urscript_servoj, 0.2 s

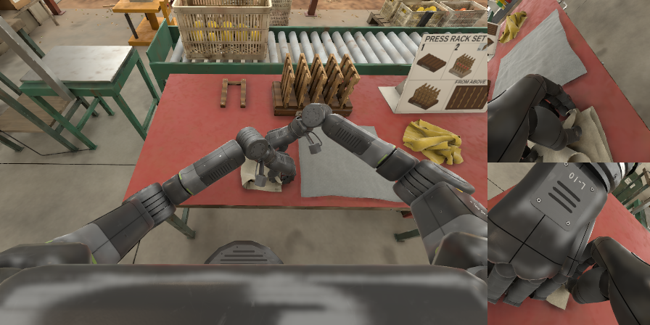R joints 50 35 -62 84 88 -66 -57, 454 -110 829, 0 0 -100, -2 100 0, 0, tips 12 49 120, 22 56 125, 3 58 126, -13 51 122, -28 53 109. L joints 37 5 -58 88 51 -71 -29, 363 -126 821, 0 0 -100, -2 100 0, 24, tips 15 -27 125, 21 -66 125, 4 -66 126, -13 -67 122, -27 -68 109. Torso joints 338. Base. Head 0 57. Camera 68 -1 1415, 53 0 -85, 0 -100 0
servoj([0.8806, 0.6165, -1.0876, 1.4626, 1.5429, -1.1468, -0.9996]) # right
rq_move(255) # right
set_thumb([0.012, 0.049, 0.120]) # right
set_index([0.022, 0.056, 0.125]) # right
set_middle([0.003, 0.058, 0.126]) # right
set_ring([-0.013, 0.051, 0.122]) # right
set_little([-0.028, 0.053, 0.109]) # right
servoj([0.6535, 0.0822, -1.0192, 1.5440, 0.8977, -1.2376, -0.5043]) # left
rq_move(191) # left
set_thumb([0.015, -0.027, 0.125]) # left
set_index([0.021, -0.066, 0.125]) # left
set_middle([0.004, -0.066, 0.126]) # left
set_ring([-0.013, -0.067, 0.122]) # left
set_little([-0.027, -0.068, 0.109]) # left
set_torso([0.338])
set_base([0.000, 0.000, 0.0000])
set_head([0.0012, 1.0016])

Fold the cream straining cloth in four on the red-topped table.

set_thumb([0.020, 0.079, 0.101]) # right
set_index([0.019, 0.034, 0.114]) # right
set_middle([0.005, 0.044, 0.119]) # right
set_ring([-0.013, 0.052, 0.122]) # right
rq_move(214) # left
set_thumb([0.015, -0.032, 0.125]) # left
set_index([0.021, -0.061, 0.125]) # left
set_middle([0.004, -0.061, 0.126]) # left
set_ring([-0.013, -0.062, 0.122]) # left
set_little([-0.027, -0.065, 0.109]) # left
set_base([0.000, 0.000, 0.0001])
set_head([0.0038, 1.0008])
